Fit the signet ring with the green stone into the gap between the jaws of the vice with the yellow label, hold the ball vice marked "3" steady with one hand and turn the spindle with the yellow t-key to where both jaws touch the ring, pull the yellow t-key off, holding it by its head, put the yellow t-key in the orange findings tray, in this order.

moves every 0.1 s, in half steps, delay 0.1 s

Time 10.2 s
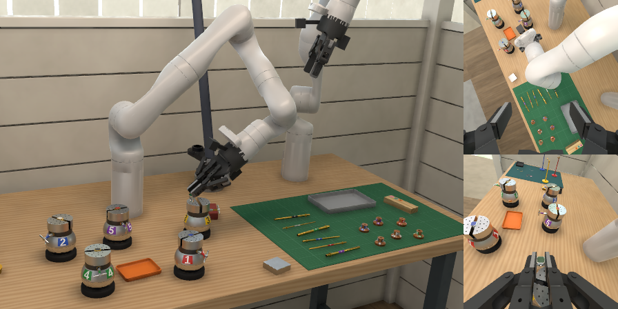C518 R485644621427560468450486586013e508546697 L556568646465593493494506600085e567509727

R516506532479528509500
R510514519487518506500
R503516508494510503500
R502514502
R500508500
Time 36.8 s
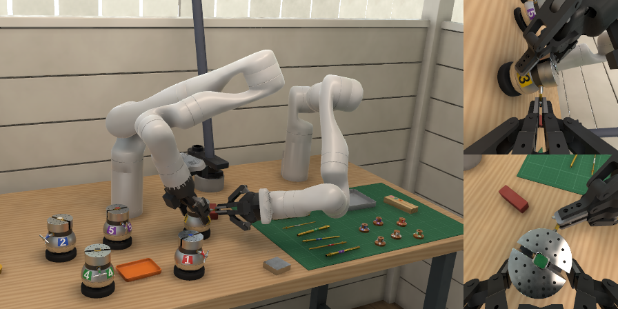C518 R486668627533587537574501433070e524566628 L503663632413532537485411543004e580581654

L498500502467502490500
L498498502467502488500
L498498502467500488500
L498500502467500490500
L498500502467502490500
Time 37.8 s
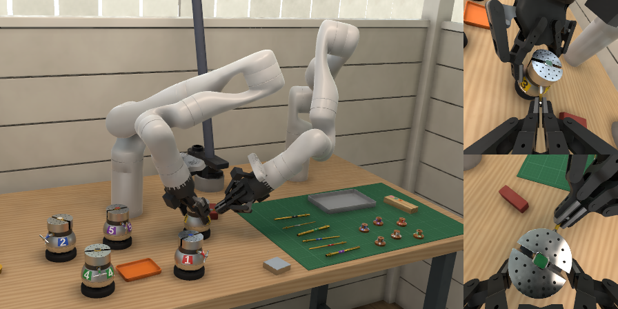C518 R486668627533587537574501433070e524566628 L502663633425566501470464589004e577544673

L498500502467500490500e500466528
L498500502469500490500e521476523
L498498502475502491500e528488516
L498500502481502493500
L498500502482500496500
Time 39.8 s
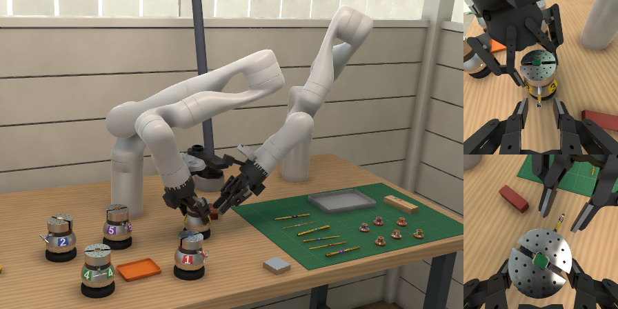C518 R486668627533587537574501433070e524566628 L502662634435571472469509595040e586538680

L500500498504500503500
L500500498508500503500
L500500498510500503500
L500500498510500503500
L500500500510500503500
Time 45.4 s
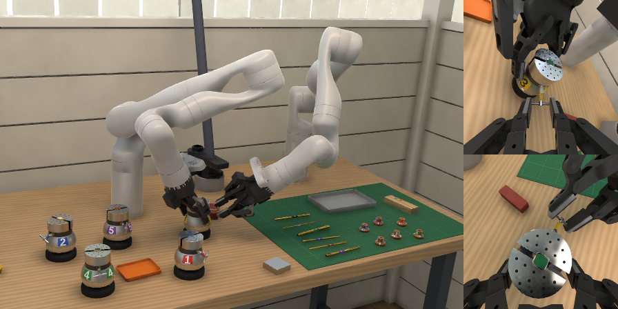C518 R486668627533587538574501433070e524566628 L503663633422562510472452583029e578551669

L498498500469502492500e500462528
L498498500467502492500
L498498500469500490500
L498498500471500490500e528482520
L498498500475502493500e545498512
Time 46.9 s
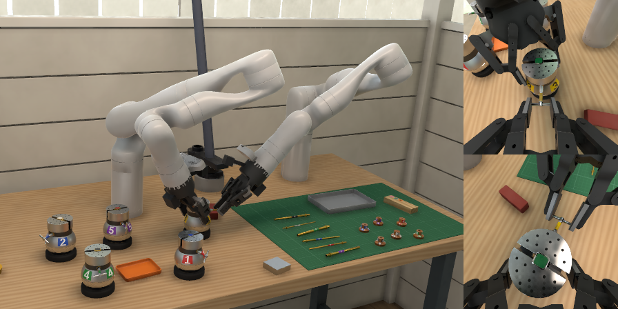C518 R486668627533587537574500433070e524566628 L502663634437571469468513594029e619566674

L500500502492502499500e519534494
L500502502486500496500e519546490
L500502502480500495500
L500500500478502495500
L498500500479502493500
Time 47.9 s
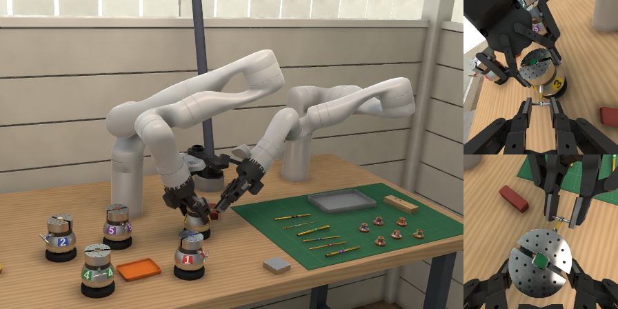C518 R486668627533587537574500433070e524566628 L502663634442564449470541586029e623586669

hold
hold
L498500500496500499500
L498500500494500497500
L498500500492500497500
L498500500490502497500
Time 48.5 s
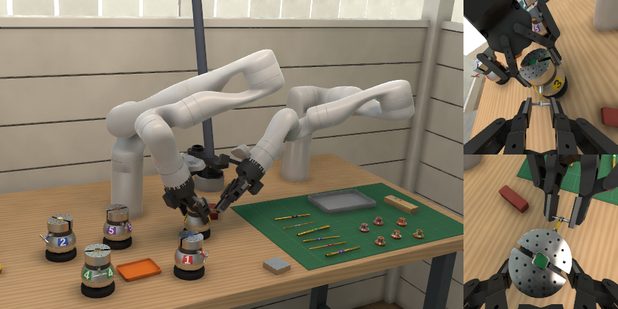C518 R486668627533587537574500433070e524566628 L502663634443564448471543585029e622587668

L498500500490502497500
L498500500492500499500
L498498500496500499500
hold
hold
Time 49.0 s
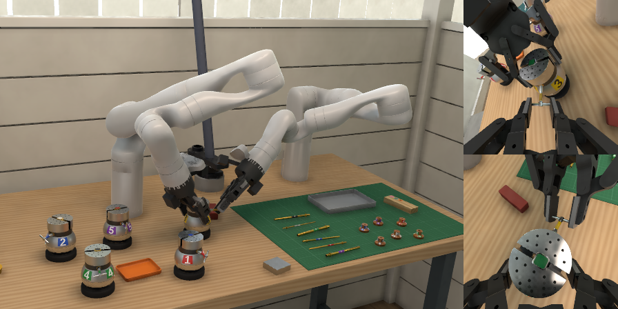C518 R486668627533587537574500433070e524566628 L502663634444561444472549582029e621589666

L500500500502500500500
L500500500510500503500
L502500500513500506500e516486514
L506500501510500503500e517494512
L510498503504500503500e515496510
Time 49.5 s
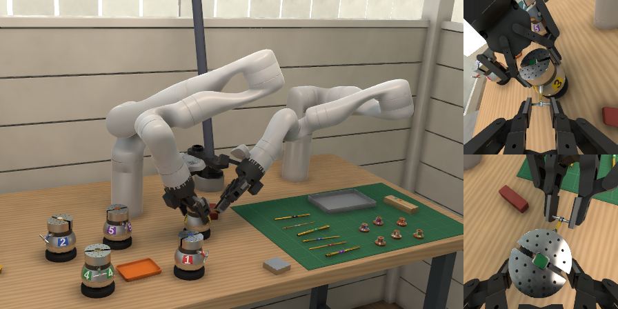C518 R486668627533587537574500433070e524566628 L502663634443564449471542586029e623586669

L512498504504500503500e515494512
L512500504
L510500503504500501500
L508502503504500501500
L504500501
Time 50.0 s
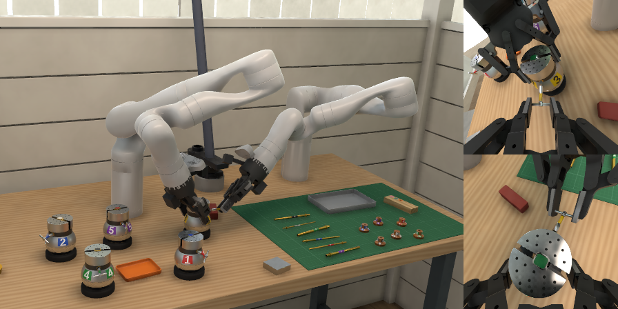C518 R486668627533587537574500433070e524566628 L505663635442565451470539587029e626585671

L502500500
hold
hold
R500500500
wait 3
R500500500500500500515
hold
hold
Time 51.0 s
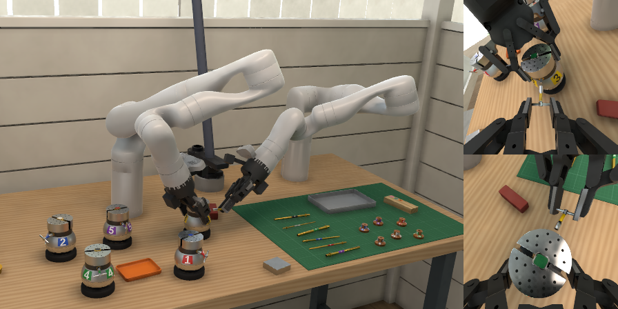C518 R486668627533587537574500433070e524566628 L505663635442565451470539587029e626584671

hold
hold
hold
R500494498
R498488498 L500498500
R495474493 L504492503
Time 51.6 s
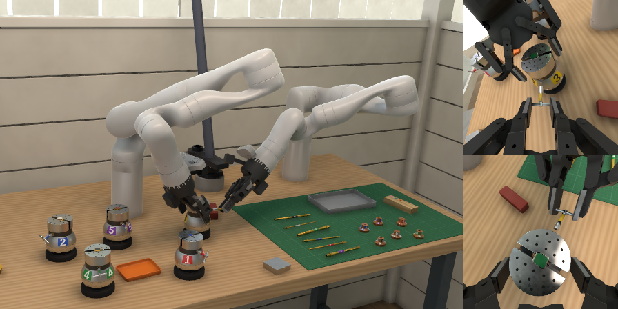C518 R486667627533587537574500433085e523565628 L505663635442565451470539587029e626584671

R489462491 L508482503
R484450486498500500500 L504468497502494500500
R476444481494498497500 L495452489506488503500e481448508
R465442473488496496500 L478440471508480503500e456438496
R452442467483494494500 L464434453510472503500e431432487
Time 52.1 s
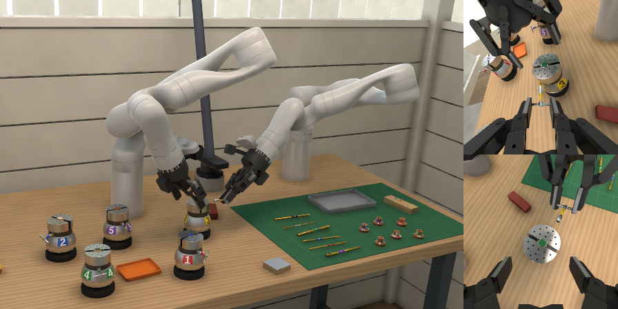C518 R481654623534587534575497434085e517553630 L506654633444565449464536586029e625576674

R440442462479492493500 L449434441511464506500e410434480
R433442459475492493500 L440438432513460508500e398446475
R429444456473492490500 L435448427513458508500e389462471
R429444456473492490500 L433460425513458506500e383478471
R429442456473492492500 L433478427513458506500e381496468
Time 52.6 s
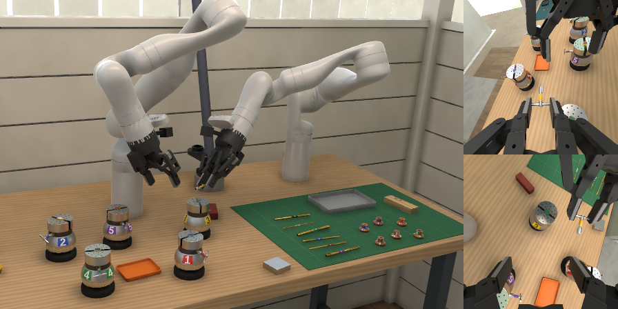C518 R462636611541590513578473444085e491527629 L488637613462570439430521568029e594560666

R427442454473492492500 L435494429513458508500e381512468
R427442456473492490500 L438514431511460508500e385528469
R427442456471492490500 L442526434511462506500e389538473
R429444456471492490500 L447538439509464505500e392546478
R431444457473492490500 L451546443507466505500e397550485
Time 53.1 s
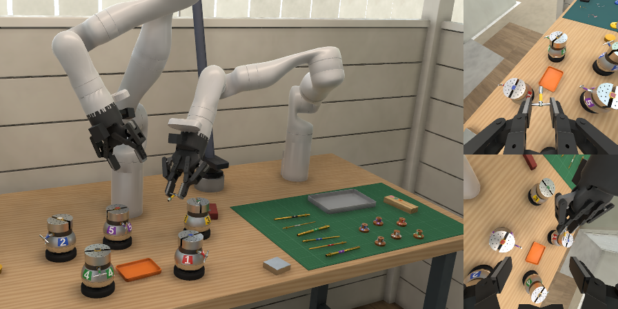C518 R443622600549587494578454458085e469515633 L472639596479576438410510542029e569566660

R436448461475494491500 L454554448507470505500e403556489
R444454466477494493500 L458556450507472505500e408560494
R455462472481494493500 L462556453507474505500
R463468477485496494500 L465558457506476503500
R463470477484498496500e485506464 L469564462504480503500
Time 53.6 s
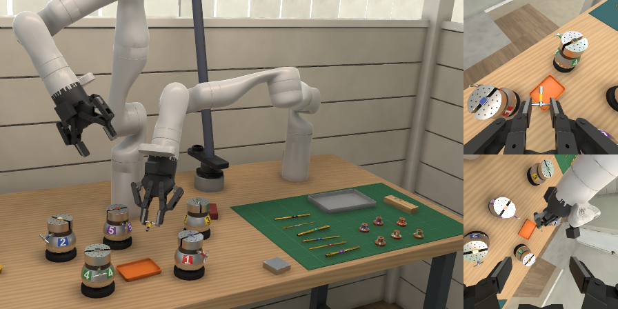C518 R428609590556580480576440475085e443507642 L460653582492581441401502516029e542581657

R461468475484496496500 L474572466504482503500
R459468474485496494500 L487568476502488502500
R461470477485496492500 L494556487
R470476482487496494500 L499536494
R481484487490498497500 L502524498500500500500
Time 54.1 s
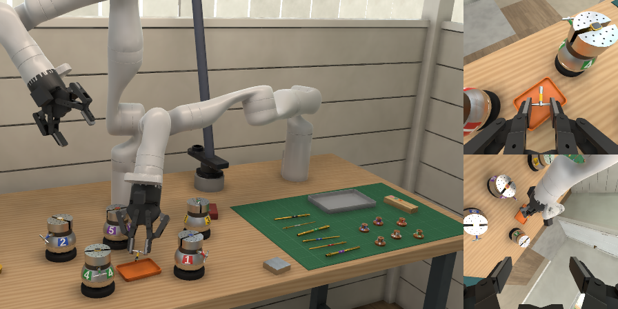C518 R417600584561574471574434487085e438509630 L455669576497582443400500504029e525595660

R491494493 L502510498
hold
hold
hold
L500506500
L500512500
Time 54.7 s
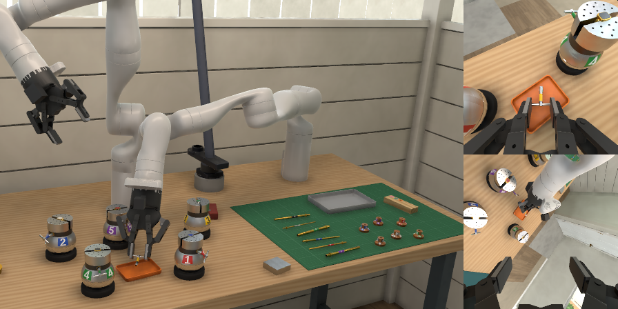C518 R415598582561572469573433489085e436510627 L455671576497582443400500504029e525597659

L500518500498498500500
L500522498
L500520500
L500514500
hold
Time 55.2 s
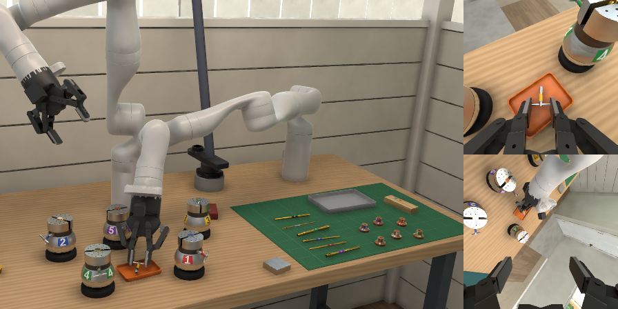C518 R415598582561572469573433489085e436510627 L455676576498582442400500504029e525600659

hold
L500500500
hold
L500500500500500500510
hold
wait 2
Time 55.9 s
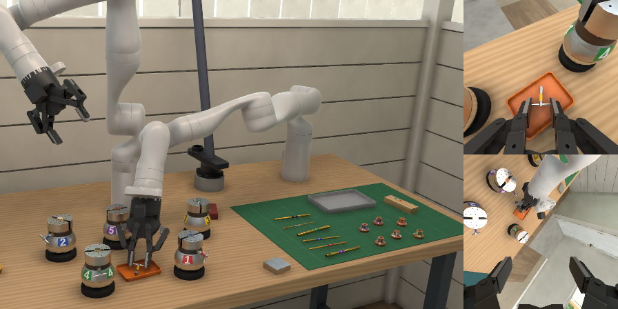C518 R415598582561572469573433489085e436510627 L455677576498582442400500504029e525600659

L500498500
L500488500
L500474500
L500452500
L502436500
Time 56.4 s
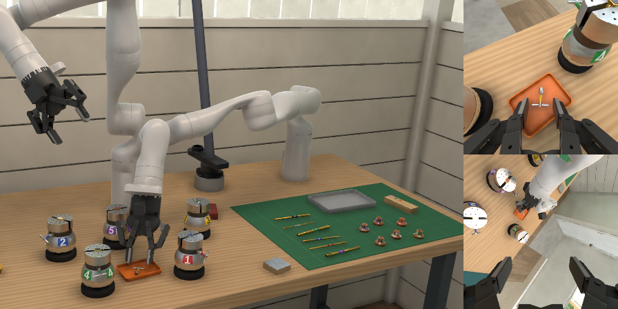C518 R415598582561572469573433489085e436510627 L455674576498582442400500504039e525598659

L500418500
L500410500
L498414502
L500428500
L500450500
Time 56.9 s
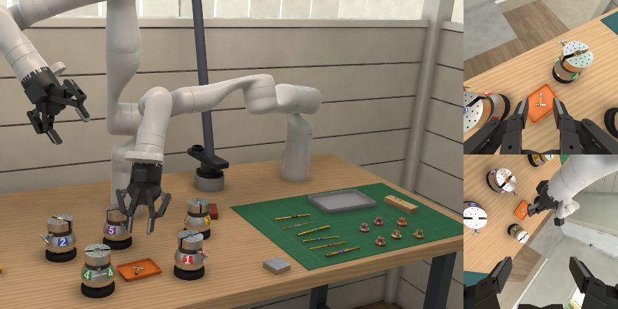C518 R415598582561572469573433489085e436510627 L455652576498582442400500504039e525586662

L500468498
L498488500
L500496500
hold
hold
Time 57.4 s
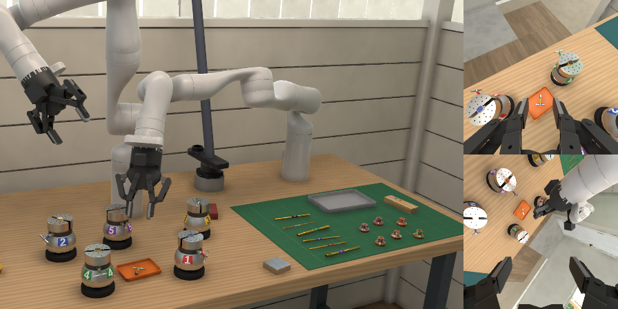C518 R415598582561572469573433489085e436510627 L455644576498582443400500504039e523583664

hold
hold
hold
hold
hold
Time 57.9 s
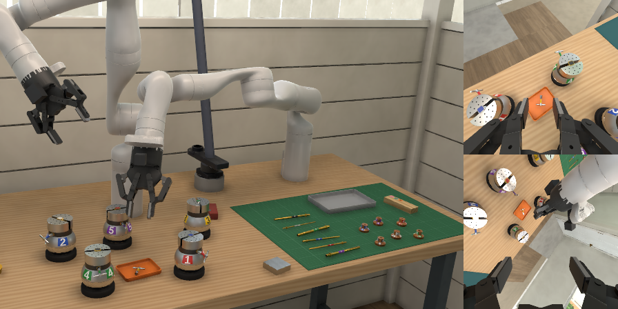C518 R415598582561572469573433489085e436510627 L455644576498582442400500504039e523583663

hold
hold
hold
hold
hold
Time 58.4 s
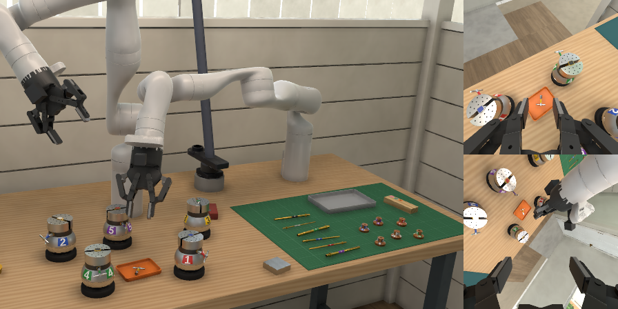C518 R415598582561572469573433489085e436510627 L455644576498582442400500504039e523583664

done
